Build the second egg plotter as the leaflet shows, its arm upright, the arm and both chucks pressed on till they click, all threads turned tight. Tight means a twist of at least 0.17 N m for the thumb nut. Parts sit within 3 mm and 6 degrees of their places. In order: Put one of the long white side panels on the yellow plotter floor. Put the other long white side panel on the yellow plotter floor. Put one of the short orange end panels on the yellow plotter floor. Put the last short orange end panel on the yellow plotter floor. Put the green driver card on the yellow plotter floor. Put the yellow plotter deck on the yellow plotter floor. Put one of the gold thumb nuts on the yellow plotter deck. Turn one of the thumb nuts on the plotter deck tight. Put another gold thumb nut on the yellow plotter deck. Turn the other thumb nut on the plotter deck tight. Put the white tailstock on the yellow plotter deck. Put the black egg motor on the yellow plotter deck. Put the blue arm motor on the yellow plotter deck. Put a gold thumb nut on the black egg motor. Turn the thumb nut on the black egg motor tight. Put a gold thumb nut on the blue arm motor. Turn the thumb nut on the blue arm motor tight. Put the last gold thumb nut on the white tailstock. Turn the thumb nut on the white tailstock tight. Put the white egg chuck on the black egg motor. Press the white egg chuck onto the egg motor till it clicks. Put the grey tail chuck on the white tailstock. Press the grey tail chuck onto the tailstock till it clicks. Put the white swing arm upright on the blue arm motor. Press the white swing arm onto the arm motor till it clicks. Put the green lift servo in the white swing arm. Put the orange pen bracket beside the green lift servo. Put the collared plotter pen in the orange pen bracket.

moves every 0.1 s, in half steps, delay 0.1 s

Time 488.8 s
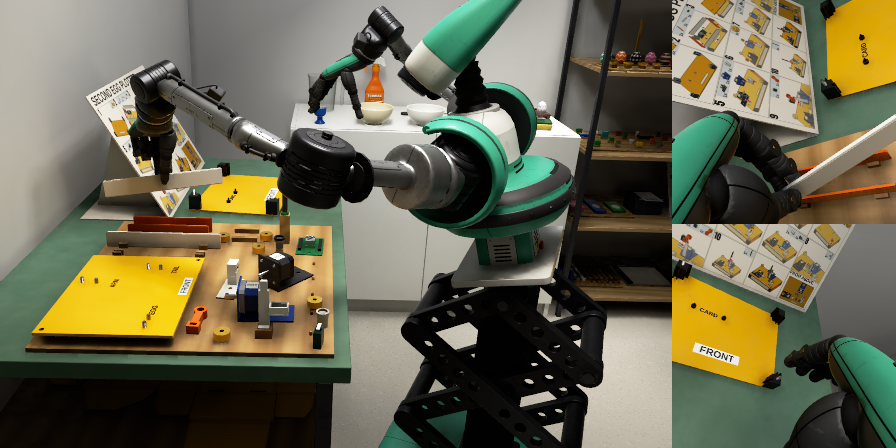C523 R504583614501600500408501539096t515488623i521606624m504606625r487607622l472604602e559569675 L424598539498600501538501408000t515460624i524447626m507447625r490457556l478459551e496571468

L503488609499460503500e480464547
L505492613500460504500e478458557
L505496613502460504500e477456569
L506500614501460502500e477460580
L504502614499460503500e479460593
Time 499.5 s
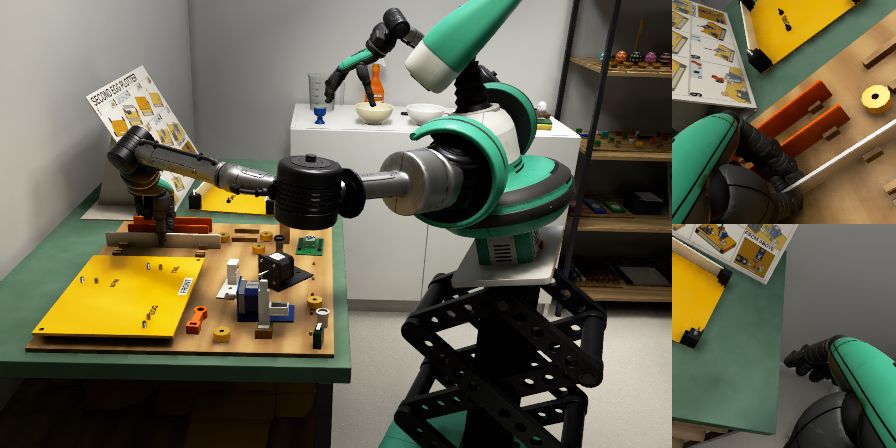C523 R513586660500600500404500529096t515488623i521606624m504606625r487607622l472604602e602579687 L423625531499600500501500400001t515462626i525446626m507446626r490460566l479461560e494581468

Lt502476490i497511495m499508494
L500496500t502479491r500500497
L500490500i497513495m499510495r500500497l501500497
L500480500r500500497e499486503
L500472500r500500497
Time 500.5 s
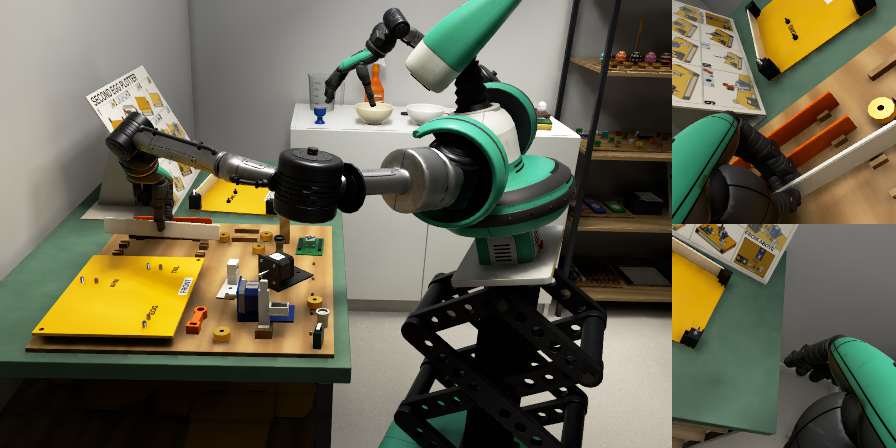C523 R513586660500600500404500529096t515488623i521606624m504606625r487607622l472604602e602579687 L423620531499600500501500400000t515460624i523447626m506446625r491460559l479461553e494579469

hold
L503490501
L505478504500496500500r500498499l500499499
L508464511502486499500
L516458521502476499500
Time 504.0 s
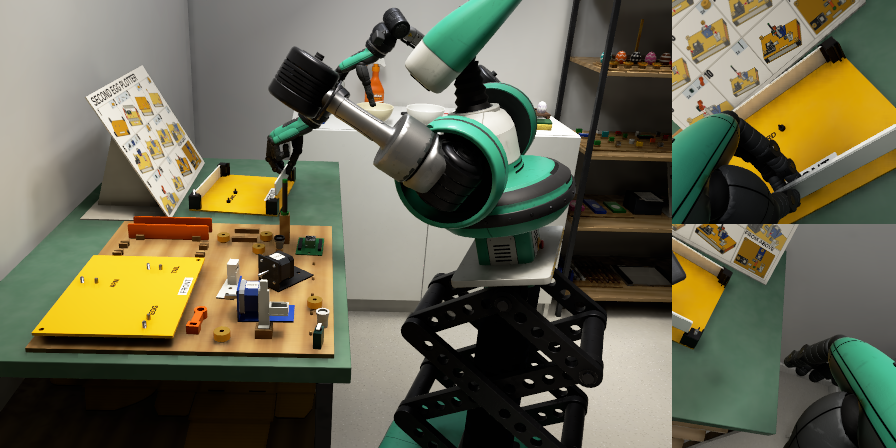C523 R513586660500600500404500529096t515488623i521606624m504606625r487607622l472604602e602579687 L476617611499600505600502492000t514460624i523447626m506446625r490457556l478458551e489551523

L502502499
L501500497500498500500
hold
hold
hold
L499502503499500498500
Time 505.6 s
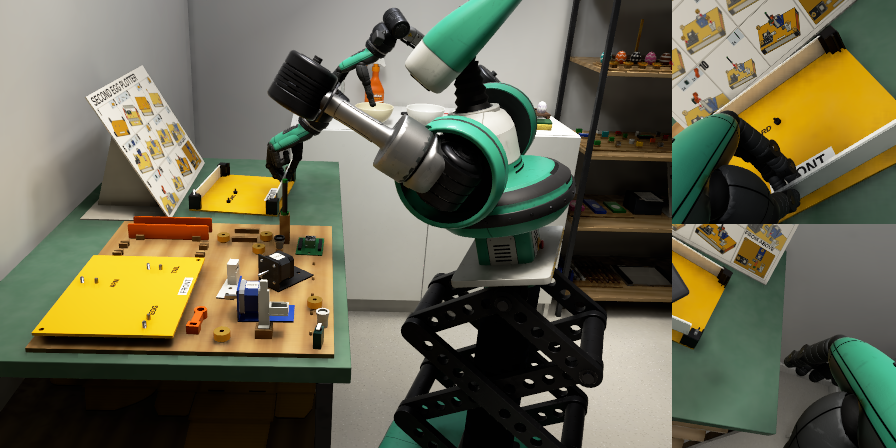C523 R513586660500600500404500529096t515488623i521606624m504606625r487607622l472604602e602579687 L476621611499600504600501494000t514460624i523447626m506446625r490457556l478458551e489553525

L501492502488502499500
L501496502488500499500
L500506500493500499500t502481492i498513494m500509495
L501512497
L501514497
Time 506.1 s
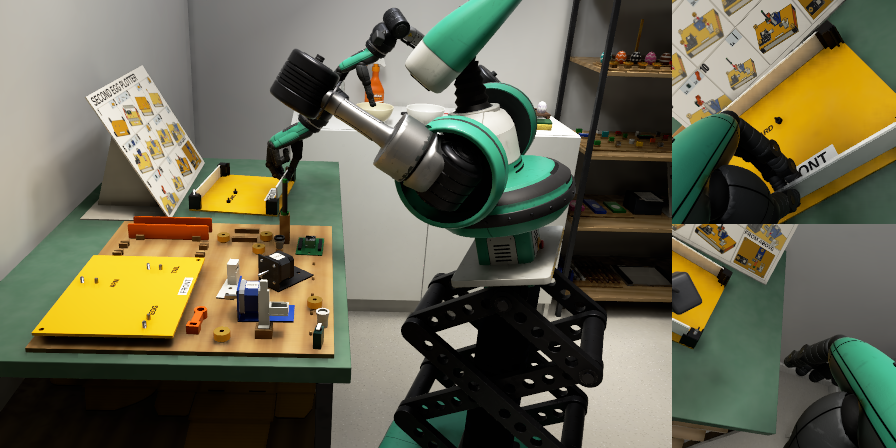C523 R513586660500600500404500529096t515488623i521606624m504606625r487607622l472604602e602579687 L476621611500600497600500493000t514460624i523447626m507446625r490457556l478458551e489553527

L502510499
hold
hold
hold
L500502500
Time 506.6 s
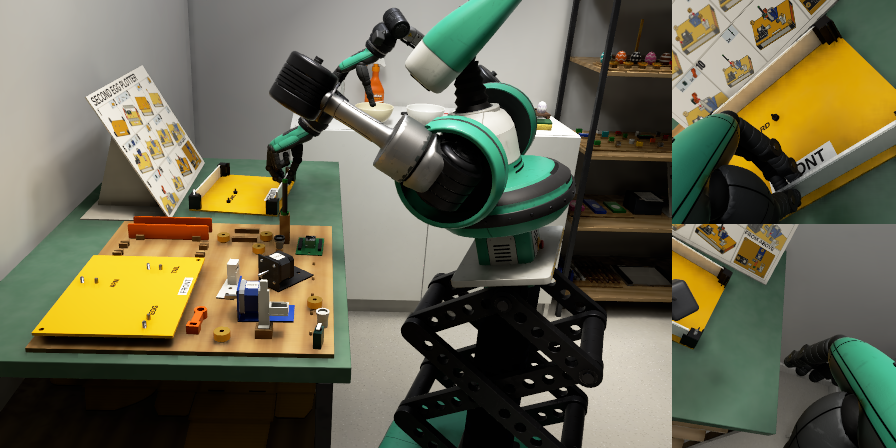C523 R513586660500600500404500529096t515488623i521606624m504606625r487607622l472604602e602579687 L476623610500600497600500493000t515460624i524448625m507446625r490457556l478458551e489554528

L500506500
L500514500
L502516499
L501514497502500499500e500500500
L499510498
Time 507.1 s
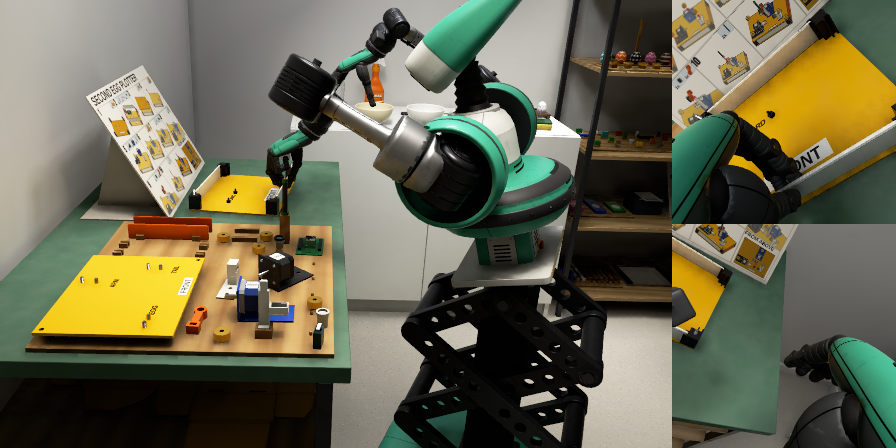C523 R513586660500600500404500529096t515488623i521606624m504606625r487607622l472604602e602579687 L476626610500600497600500493000t515460624i524448625m507446625r490457556l478458551e489555528

L500504500
hold
hold
hold
Lt501490497i498506498m499504498
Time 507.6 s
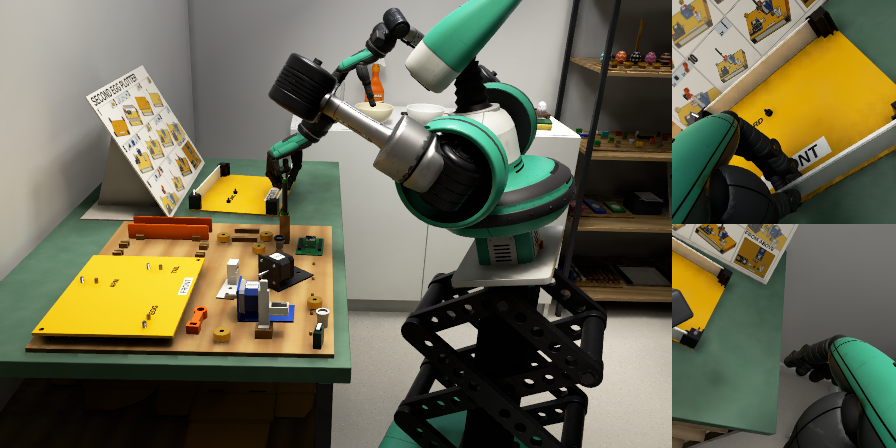C523 R513586660500600500404500529096t515488623i521606624m504606625r487607622l472604602e602579687 L476627610500600497600500494000t515460624i524448625m507446625r490457556l478458551e489554528

Lt501500500i500501500m500501500
Lt500501500i500499500m500499500
Lt500501500i500498500m500498500
Lt500501499m500498499
Lt500502500i500497500m500497500
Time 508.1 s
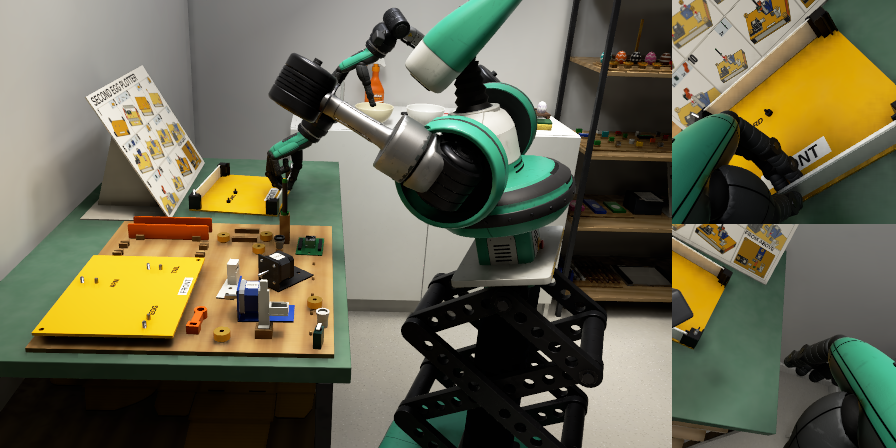C523 R513586660500600500404500529096t515488623i521606624m504606625r487607622l472604602e602579687 L476627610500600497600500493003t515463625i524446626m507445625r490457556l478458551e489554528

Lt500506500i500493500m500494500r500502504l500502503
Lt500505500l500501503
Lt500503500r500502507l501502506
Lm499499500l501500504
L500494500r500500504l500500503
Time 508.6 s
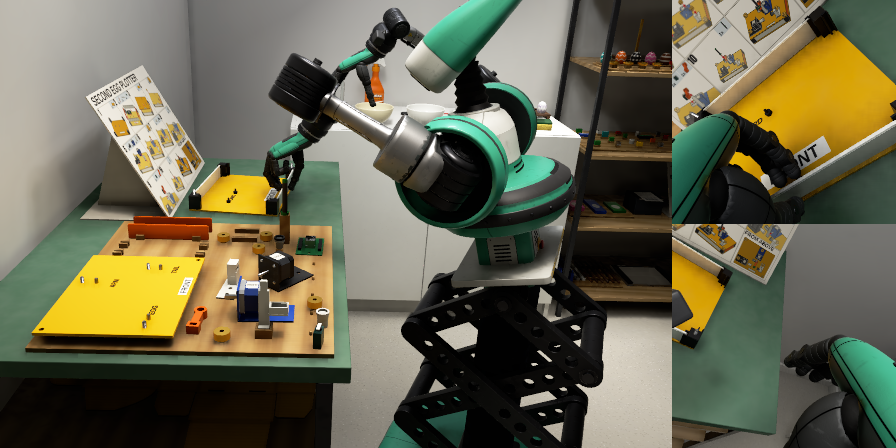C523 R513586660500600500404500529096t515488623i521606624m504606625r487607622l472604602e602579687 L476627610500600497600500493014t515468624i524439626m507438625r490459561l478460555e489555528

L500486500r500500502l500500502
L498474496500504500500r500500502
L493462490500510500500r500500502
L482458475500522500500t500501500m500499500l500500501
L468464456500536500500
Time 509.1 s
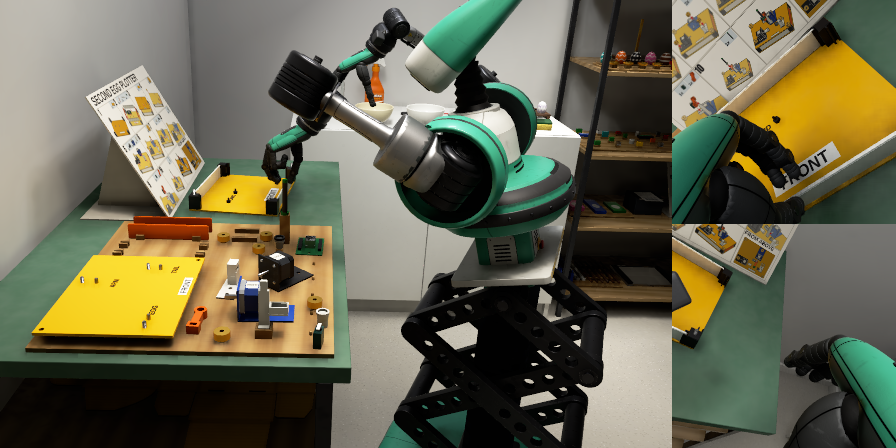C523 R513586660500600500404500529096t515488623i521606624m504606625r487607622l472604602e602579687 L475621609500600497599500489014t515468624i524438626m506438625r490459565l478460558e489553526

L454474434502546499500e492506382
L441480418502550499500r500501501l501501501e499516365
L435484408502550499500e506532361
L433490407500550500500e513544366
L433494407500550500500e520552379
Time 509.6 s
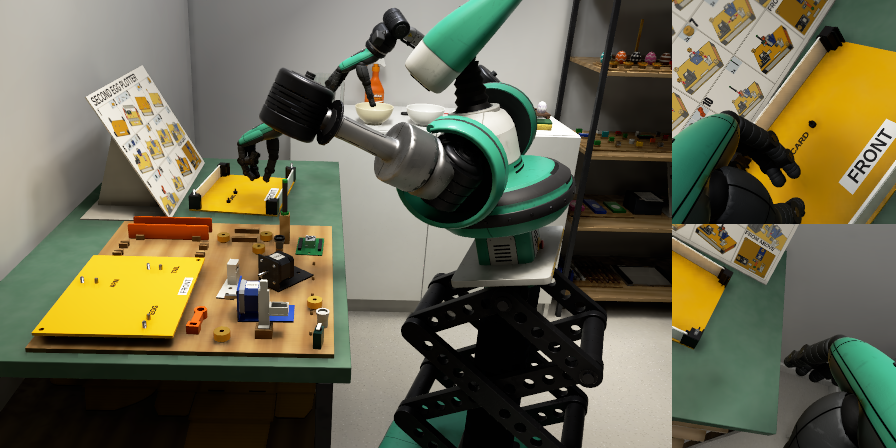C523 R513586660500600500404500529096t515488623i521606624m504606625r487607622l472604602e602579687 L461615591499600499587500451016t515469624i524438626m506438625r490460566l479461559e488556498

L433494407500548500500e525550398
L432494405502548499500e528548415
L433498407500548500500e525546432
L433498407500548500500e522542448
L433500407500550500500e515536465
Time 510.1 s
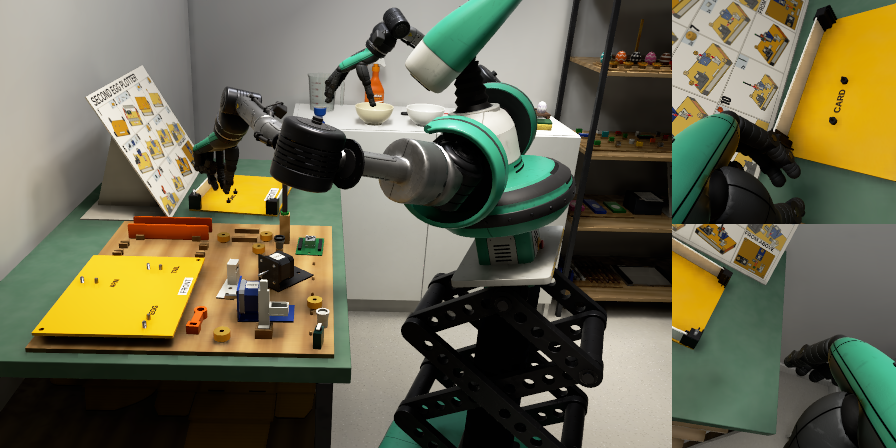C523 R513586660500600500404500529096t515488623i521606624m504606625r487607622l472604602e602579687 L444614568499600500559501420016t515469624i524438626m506438625r490460567l479461559e493568473

L433502407500550500500e506528481
L434502410500552500500
L441504418500552500500
L450506431500550500500
L463506452500542500500
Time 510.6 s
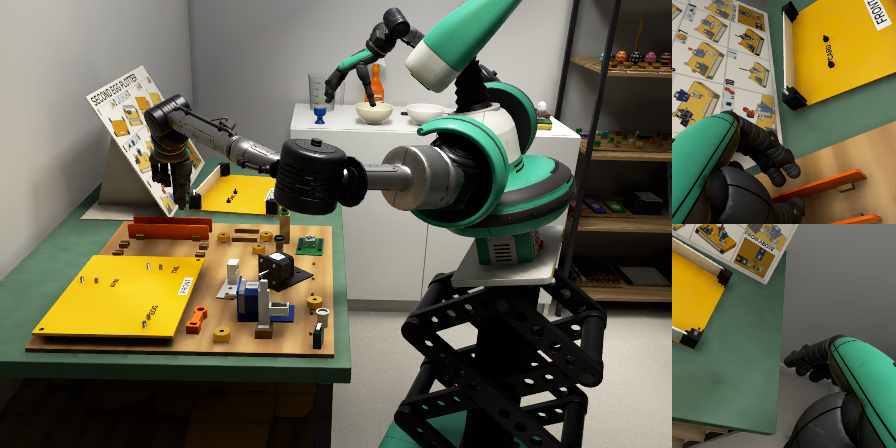C523 R513586659500600500404500529096t515488623i521606624m504606625r487607622l472604602e602579687 L427614546499600501520501402016t515469624i524438626m506438625r490460567l479461559e494575469

L478504471500530500500
L488502486500518500500
hold
L499500498
hold
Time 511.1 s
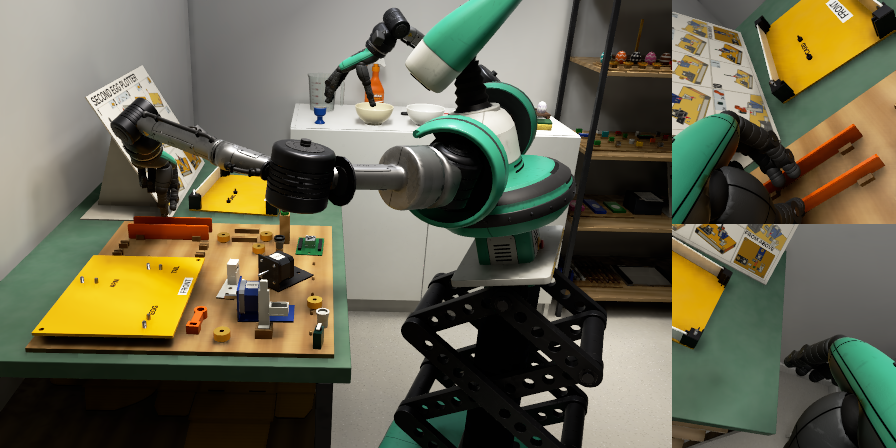C523 R513586660500600500404500529096t515488623i521606624m504606625r487607622l472604602e602579687 L423615541499600501501501400016t515469624i524438626m506438625r490460567l479461559e491577474

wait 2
L502512499
L502528499
L502540499
L500542500497500499500e498504501
L500534500
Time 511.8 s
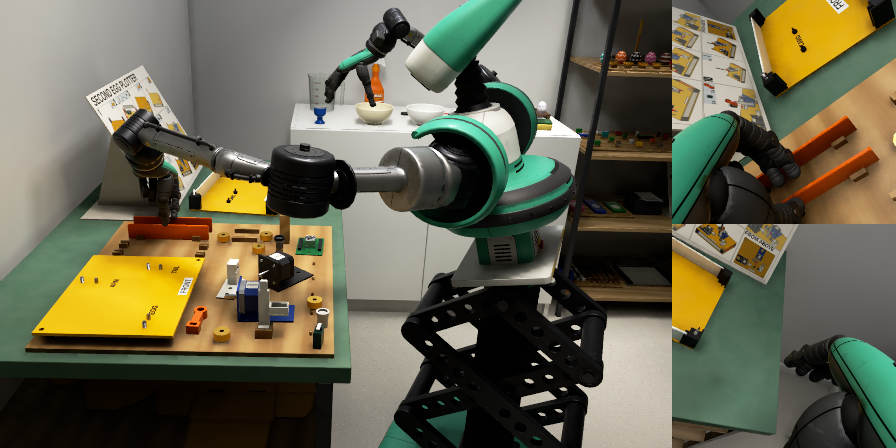C523 R513586660500600500404500529096t515488623i521606624m504606625r487607622l472604602e602579687 L423621541500600501501501400016t515469624i524438626m506438625r490460567l479461559e491578473

L501522502
L500510500
hold
hold
Lt500497500i500504500m500503500
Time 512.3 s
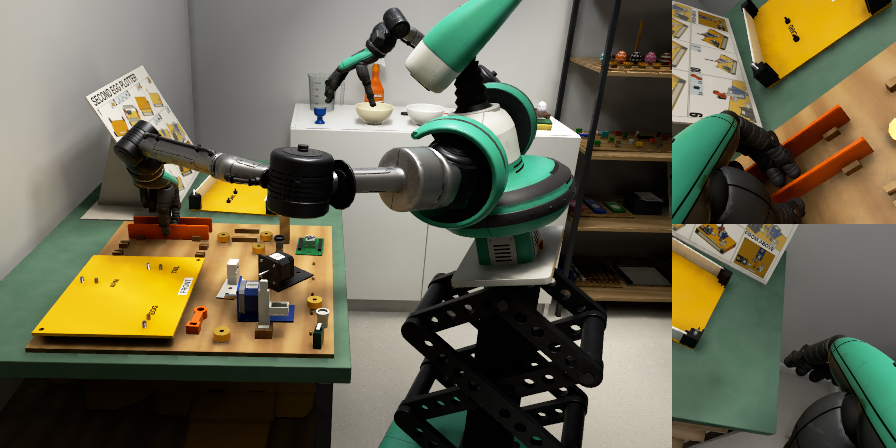C523 R513586660500600500404500529096t515488623i521606624m504606625r487607622l472604602e602579687 L423625541500600500501500400016t515469624i524438626m506438625r490460567l479461559e491579473

Lt500495500i500506500m500505500
Li500507499
Lt500495500i500507499m500505500
Lt500496500i500506500m500505500
Lt500496500m500505500
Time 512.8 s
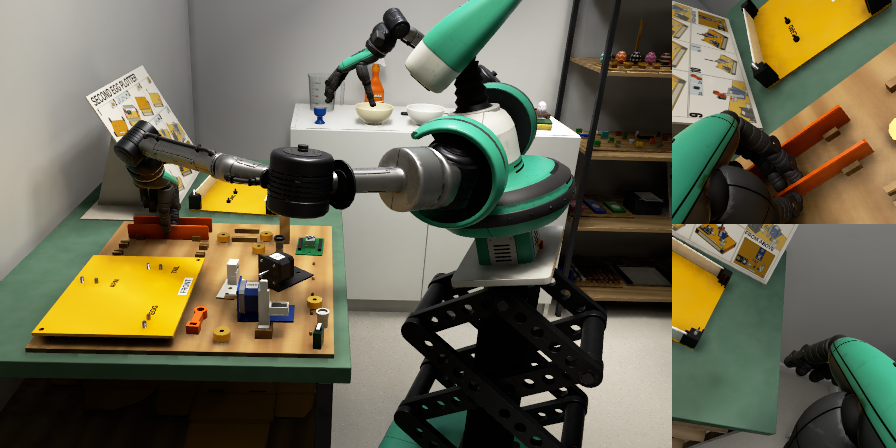C523 R513586660500600500404500529096t515488623i521606624m504606625r487607622l472604602e602579687 L423625541500600500501500400004t515463625i524446625m506443625r490460567l479461559e491579473

Lt500501500i499500500m500505500
L502500499t501494498i498504498m500501499r500500499
Lt502486495i498508497m500504497r500500497l500500498
Lt503477491i497511495m499507495
Li497512495m499508495r500500497l501500497
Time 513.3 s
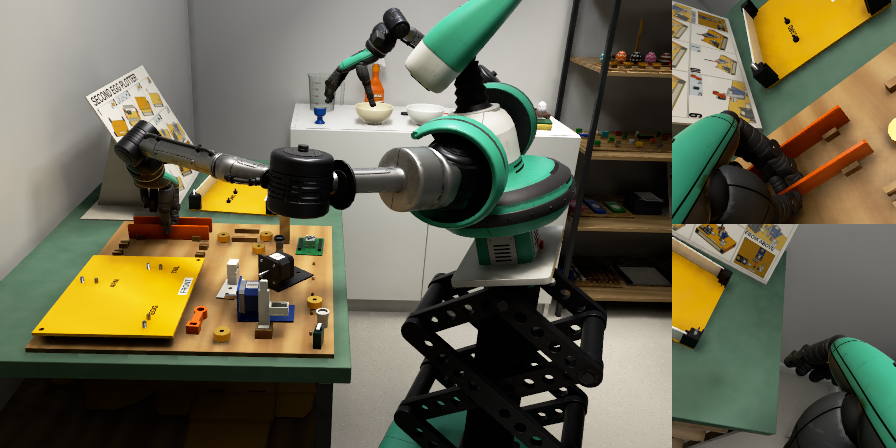C523 R513586660500600500404500529096t515488623i521606624m504606625r487607622l472604602e602579687 L423626541500600500501500400000t515462624i524447626m506447625r490460566l479461559e491579473

L500496500m499509496r500500497
L500492500t502480492r500500497l501499497
L500480500m500508496r500500497
L500472500i497512495r500500497l500500498
L500470500r500500497l500500498
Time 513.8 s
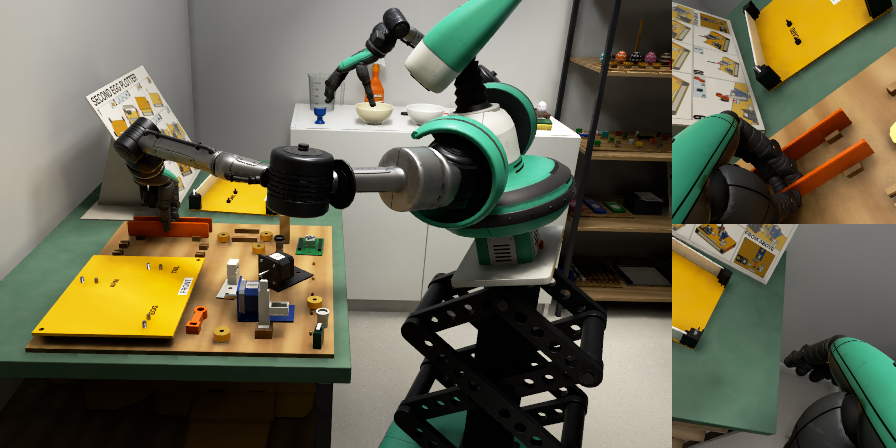C523 R513586660500600500404500529096t515488623i521606624m504606625r487607622l472604602e602579687 L423623541500600500501500400000t515461624i524448626m506447625r490460561l479460555e491579473

L502476499
L500486500
L500494500r500499498l500499498
hold
hold
L503492501m499509495r499498499l500499499
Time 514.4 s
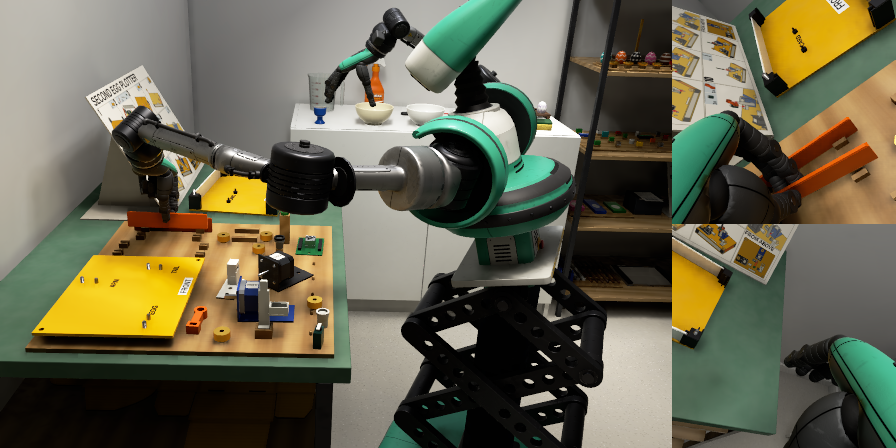C523 R513586660500600500404500529096t515488623i521606624m504606625r487607622l472604602e602579687 L423619541500600500501500400000t515461624i524448626m507447625r491460557l479459552e491577474

L506484506
L512470519503502501500
L520462533
L532458551503502501500
L540464567e499480507
